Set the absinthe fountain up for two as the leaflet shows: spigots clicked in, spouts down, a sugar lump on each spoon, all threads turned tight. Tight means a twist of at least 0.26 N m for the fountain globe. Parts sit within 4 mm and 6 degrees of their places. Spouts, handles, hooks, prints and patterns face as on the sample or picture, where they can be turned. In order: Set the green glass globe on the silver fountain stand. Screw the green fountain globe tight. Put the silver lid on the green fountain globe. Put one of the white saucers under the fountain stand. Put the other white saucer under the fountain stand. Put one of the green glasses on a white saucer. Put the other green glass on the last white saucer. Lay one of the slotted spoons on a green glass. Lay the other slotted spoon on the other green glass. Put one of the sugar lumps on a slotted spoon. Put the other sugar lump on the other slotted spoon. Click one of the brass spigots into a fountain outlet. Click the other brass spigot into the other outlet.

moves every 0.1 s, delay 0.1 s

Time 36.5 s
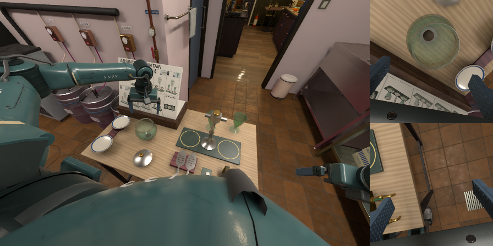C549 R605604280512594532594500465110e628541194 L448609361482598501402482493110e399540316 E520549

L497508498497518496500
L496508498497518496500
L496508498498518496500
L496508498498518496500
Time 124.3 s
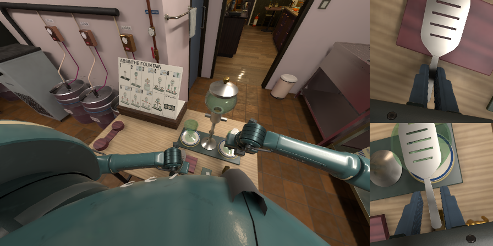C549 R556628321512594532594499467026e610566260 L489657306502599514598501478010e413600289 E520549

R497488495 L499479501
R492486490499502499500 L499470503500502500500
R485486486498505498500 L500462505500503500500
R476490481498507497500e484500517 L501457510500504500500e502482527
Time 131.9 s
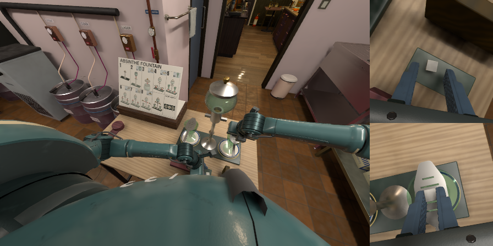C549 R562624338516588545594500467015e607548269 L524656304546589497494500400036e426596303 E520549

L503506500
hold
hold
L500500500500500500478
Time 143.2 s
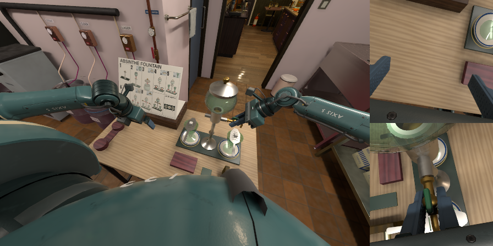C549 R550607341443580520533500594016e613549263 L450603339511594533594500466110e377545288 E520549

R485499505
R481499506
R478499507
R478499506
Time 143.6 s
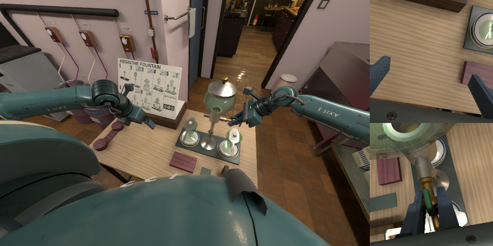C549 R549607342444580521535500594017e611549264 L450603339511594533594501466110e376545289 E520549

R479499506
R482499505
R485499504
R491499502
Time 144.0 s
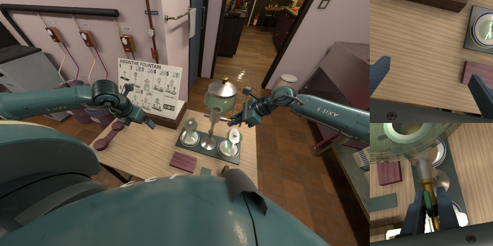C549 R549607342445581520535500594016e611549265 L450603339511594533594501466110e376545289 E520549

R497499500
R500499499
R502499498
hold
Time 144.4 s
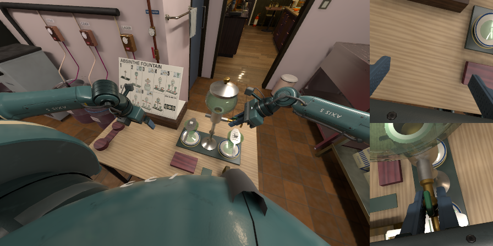C549 R550607341443580521534500594016e613549263 L450603339511594532594500466110e377545288 E520549

R503500499
R503500499500499500500
hold
R503500498500500500520
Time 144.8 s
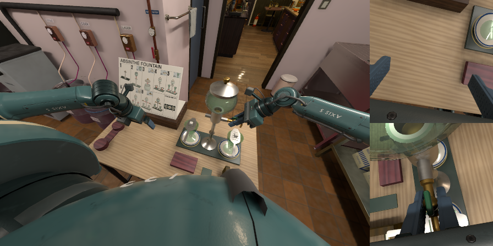C549 R550607341443580520534500594016e613550263 L450603339511594533594500466110e377545288 E520549

R502500499
R498500500
R497500501
hold
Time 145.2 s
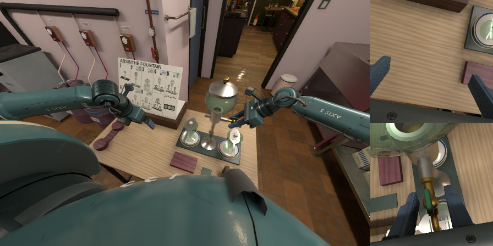C549 R550607341443580520534500594036e613550263 L450603339511594533594500466110e377545288 E520549

hold
hold
R502497500
R504494499
R507490497
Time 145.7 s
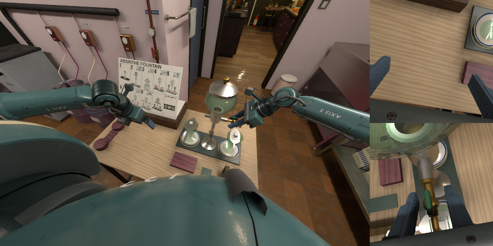C549 R550606341443580520534500594036e613549262 L450603339511594533594500466110e377545288 E520549

R510487496
R515482495500499502500
R520479493501499503500
R526483489501500505500
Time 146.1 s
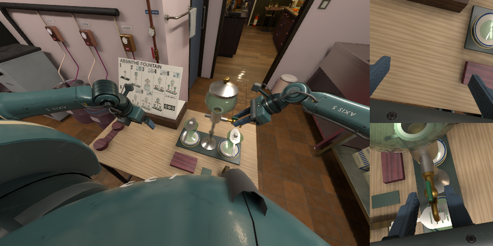C549 R555600340442579520533500594036e616548260 L450603339511594533594500466110e377545288 E520549

R530489486502500506504
R534499481502499506500
R535507477501499506500
R534516473501500506500e513507469
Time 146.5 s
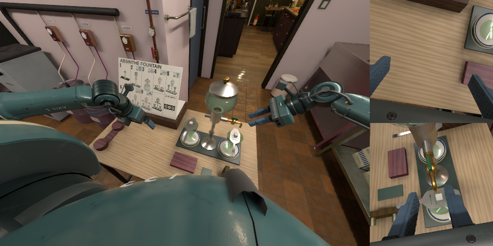C549 R570596332435573522533501595036e624550245 L450603339512594533594500466110e377545288 E520549

R533524470501500504500
R530529467
R526530465
R523531462
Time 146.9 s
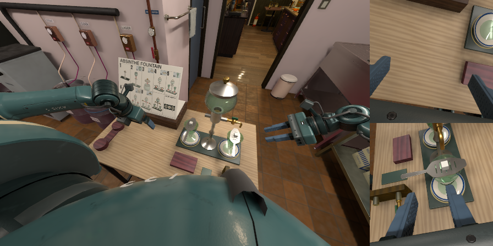C549 R583607318431569523533501595040e628553231 L450603339511594533594500466110e377545288 E520549

R522531461500501499500
R521532461499501498500
R520533461499501498500
R518534461499501497500
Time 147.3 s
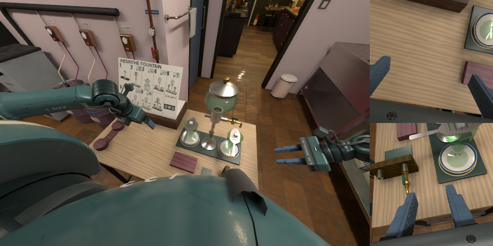C549 R593621301433570523534501594040e630554217 L450603339511594533594500466110e377545288 E520549

R517534462499501497500
R516533465499500498500
R514532469500500498500
R510527474500501498500
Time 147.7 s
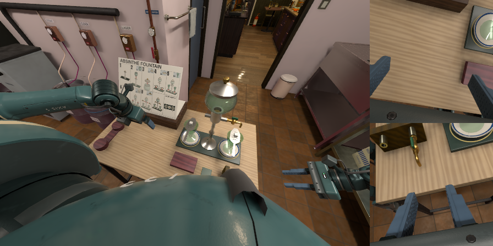C549 R600635285436573523534501594040e629555208 L450603339511594533594500466110e377545288 E520549

R507522481499501498500
R504515488
R501510494
R500505498
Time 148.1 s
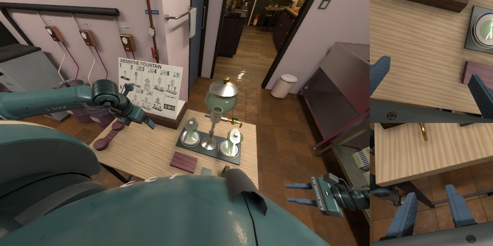C549 R603644277437574523535500594040e629556207 L450603339511594533594500466110e377545288 E520549

R500501499
hold
hold
hold
B500503500
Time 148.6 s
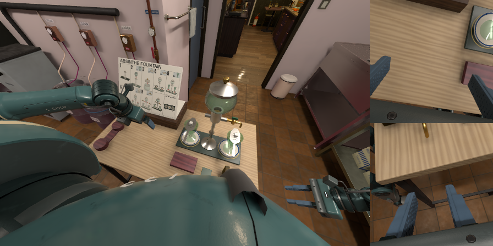C549 R603645277437574523535500594040e629556206 L450603339511594533594500466110e377545288 E520549

B500509501
B500516501
B500522502
B500527502
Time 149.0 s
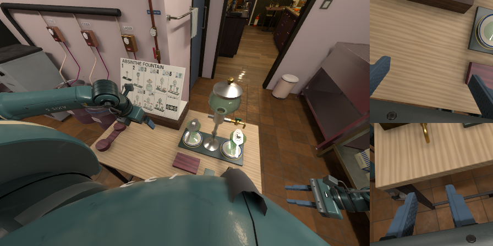C549 R603645277437574523535500594040e629556207 L450603339511594533594500466110e377545288 E520549

B500531502
B500533502
B501534503
B501533503
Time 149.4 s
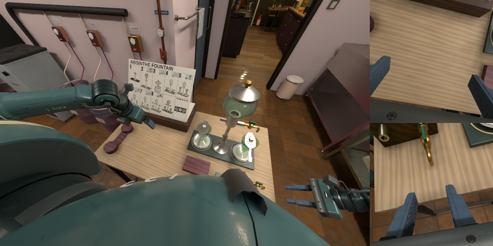C549 R603645277437574523535500594040e631556206 L450603339511594533594500466110e379545288 E520549

B500532502
B500529502
B500525502
B500520501
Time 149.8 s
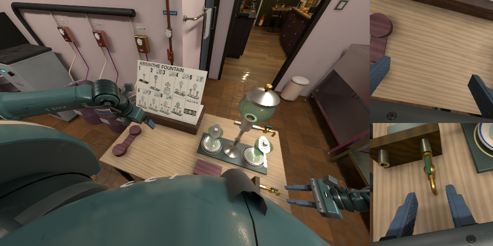C549 R603645277437574523535500594040e629556206 L450603339512594533594500466110e377545288 E520549

R501501500 B500514501
B500508501
hold
hold
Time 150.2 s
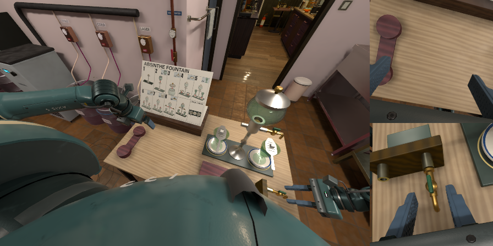C549 R603645277437574523535500594040e629556206 L450603339512594533594500466110e377545288 E520549

hold
hold
hold
R498502501
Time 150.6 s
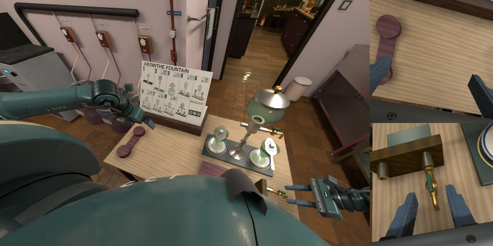C549 R603645277437574523535500594040e629556207 L450603339511594533594500466110e377545288 E520549

R495506502
R491511503
R488513505
R488513505
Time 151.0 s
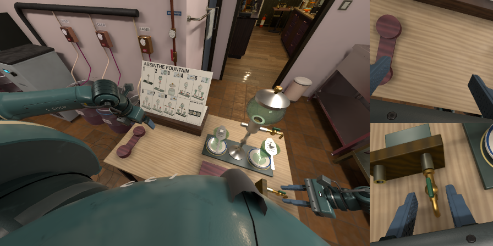C549 R599649278437574523535501594040e628558209 L450603339511594533594500466110e377545288 E520549

R489513505
R492510503
R496505501
R499501500
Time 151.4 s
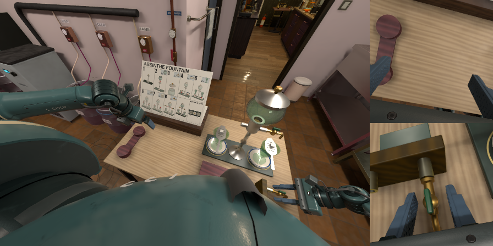C549 R596653280437574523535501594040e628561211 L450603339511594533594500466110e377545288 E520549

hold
R500500500500500500467
hold
hold
hold
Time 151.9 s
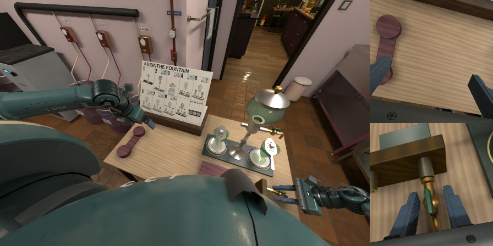C549 R596653280437574523535501594030e628561211 L450603339511594533594500466110e377545288 E520549

hold
R499500500
hold
hold
hold
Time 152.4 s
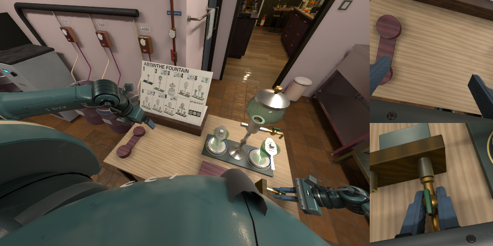C549 R596653280437574523535500594017e628561211 L450603339511594533594500466110e377545288 E520549

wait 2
R501500499
R503500499
R506500497
R511500496
R514498495
R514494496
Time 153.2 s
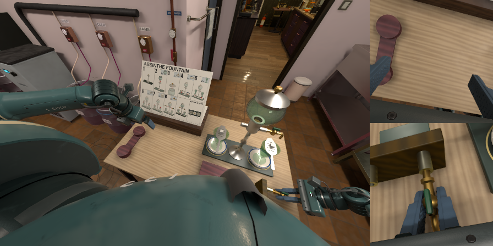C549 R599653278437574523535501594017e628561210 L450603339511594533594500466110e377545288 E520549

R510487497499502500500
R505480500499504500500
R499471503498506501500
R493463507497509501500
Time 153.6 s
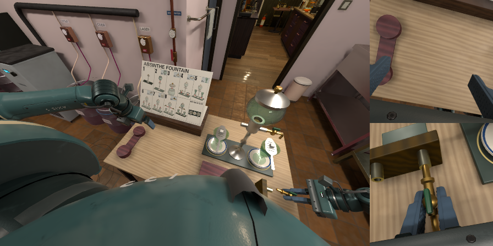C549 R602644278438575525541503591017e629556206 L450603339511594533594500466110e377545288 E520549

R487458511496513501500
R482456513495515502500
R481458514495516502500
R481460515494517501500
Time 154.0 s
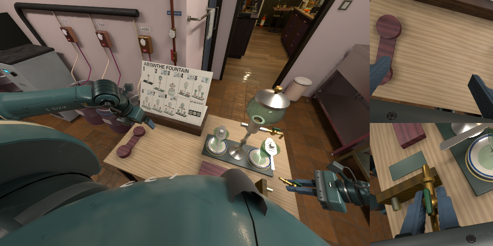C549 R596628283443576532557508582017e629549201 L450603339511594533594500466110e377545288 E520549

R482463515494518500500
R483467515495519500500
R484472514495519500500
R485474514495518500500
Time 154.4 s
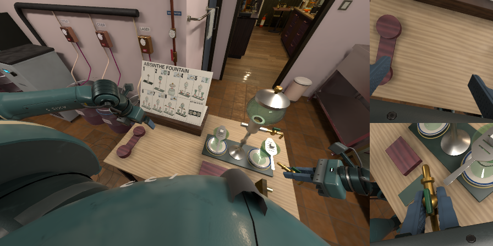C549 R589613289453579540577514563017e629545198 L450603339511594533594500466110e377545288 E520549

R485477514495518500500
R485481513495519499500
R486484512496519499500
R486486512496519498500e503501521
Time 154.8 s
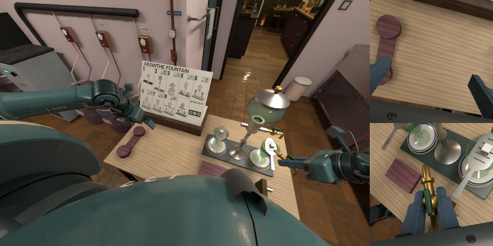C549 R581602296468583546592516535017e630545203 L450603339511594533594500466110e377545288 E520549

R486488512496519498500
R486490512496519498500
R486492511496519498500
R486493511497518497500
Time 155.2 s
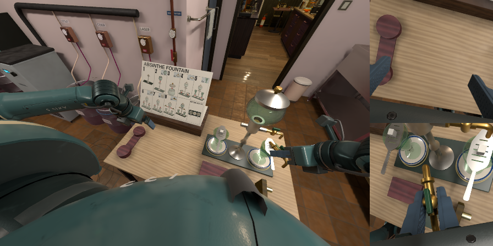C549 R576598301483586548599514510017e631546212 L450603339511594533594500466110e377545288 E520549

R485495510497518497500
R484496510497519497500
R485496510497519496500e489504548
R485497509498518496500e485502547
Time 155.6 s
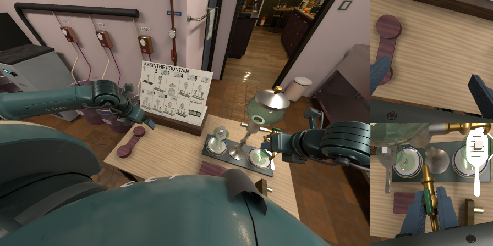C549 R568596306503589546597508479017e627550236 L450603339511594533594500466110e377545288 E520549

R485499509498518497500
R485500509498519497500
R485500509498519496500
R484500510499518496500
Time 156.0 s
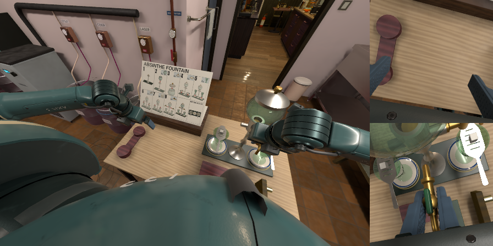C549 R562596309518589541589502455017e621552250 L450603339511594533594500466110e377545288 E520549

R484501510499518496500e473500537
R485502509499519496500e473490535
R486503509499519496500e473483532
R486503510499518497500e471480529
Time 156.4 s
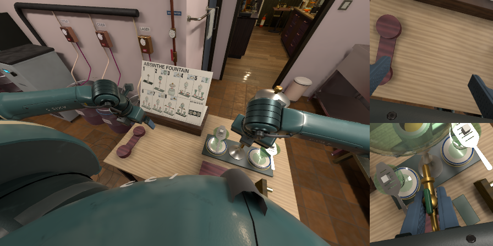C549 R555596314536588531571496429017e606549271 L450603339511594533594500466110e377545288 E520549

R487503510500518497500e470479526
R487503510500518497500e470480523
R488503511500518497500e469480521
R489503512500518496500e468481518
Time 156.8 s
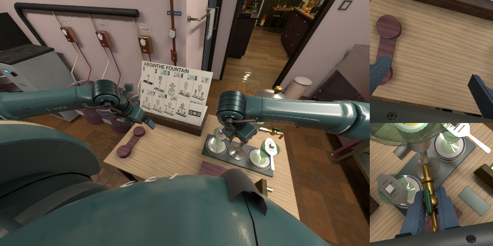C549 R549598319548586519548493413017e592540281 L450603339511594533594500466110e377545288 E520549

R491504513501518496500e470484515
R492504513501518497500e469484513
R493505513502518498500e469483511
R494506514502519497500e469487509
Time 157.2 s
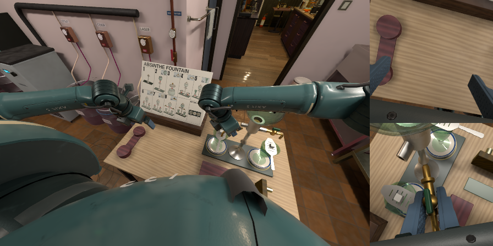C549 R546599324555583507525492404017e582534286 L450603339511594533594500466110e377545288 E520549

R496505516502519497500e470494508
R497506517502518498500
R500507518503518498500
R502507518503518498500
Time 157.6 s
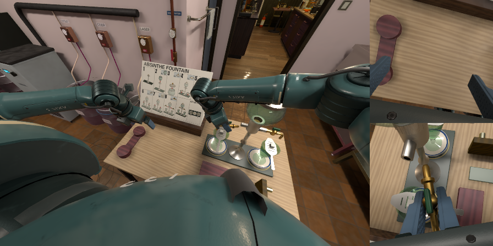C549 R545603332559580492493495400017e567534290 L450603339511594533594500466110e377545288 E520549

R505507517502516498500
R507507516502515498500
R508506513503512498500
R508504509502509499500
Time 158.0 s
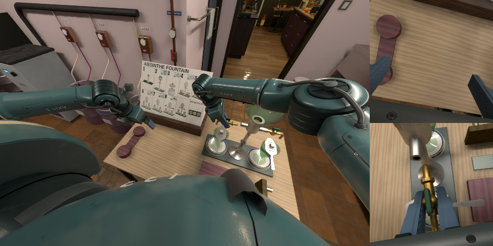C549 R547605338558579481472498404017e560539291 L450603339511594533594500466110e377545288 E520549

R507502505501506499500
R506501502501503499500
hold
hold
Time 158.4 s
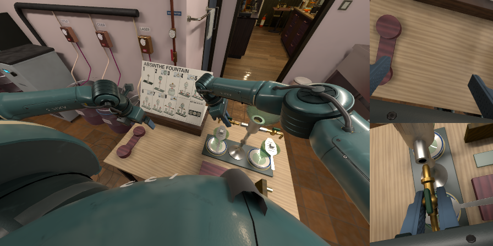C549 R550606340557579479465500407017e558542292 L450603339511594533594500466110e377545288 E520549

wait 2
R501499500
R502499500499499500500
R503499499499499499500
R504500499500499499500
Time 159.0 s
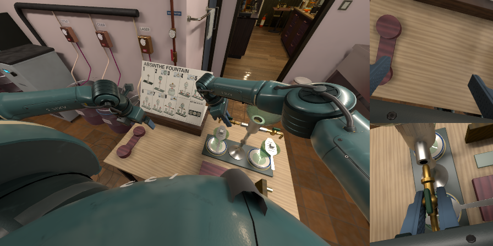C549 R550606340558579479465500406017e559541292 L450603339511594533594500466110e377545288 E520549

R505500498
R506499498
R506499498
R505500498
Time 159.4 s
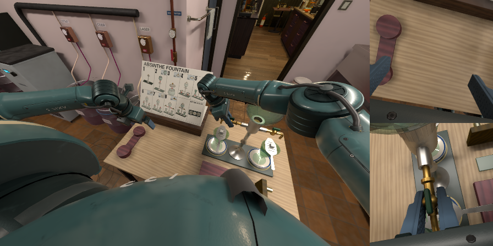C549 R552606339558578479466500406017e562540291 L450603339511594533594500466110e377545288 E520549

R503500498
hold
hold
R500500500
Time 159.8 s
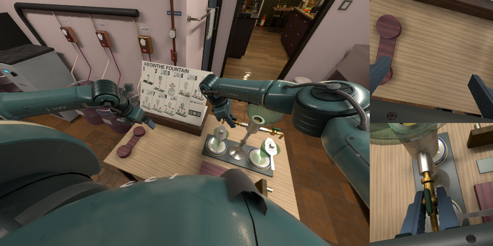C549 R554606339558578479466500406017e563540291 L450603339511594533594500466110e377545288 E520549

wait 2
R501500500
R503499499
R506499497
R509500496
R511500496
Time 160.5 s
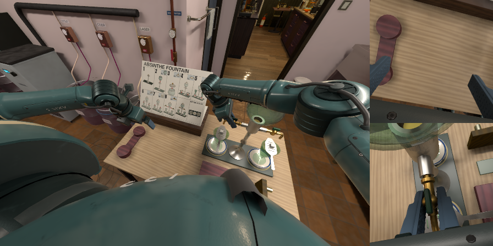C549 R555606338558578479466500406017e565540291 L450603339511594533594500466110e377545288 E520549

R515500495
R519500493
R522500493
R523501493
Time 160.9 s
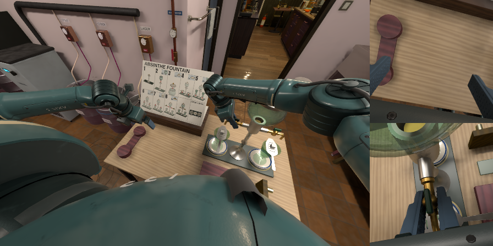C549 R557606337557580481468500405017e570538290 L451603339512594532594500466110e378545288 E520549

hold
R518500493
R514500495
R508500497
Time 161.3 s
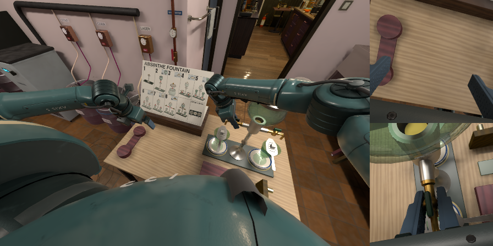C549 R557606337557580481468500405017e569538290 L451603339512594532594500466110e378545288 E520549

R503500499
R499500500
R497500501
hold
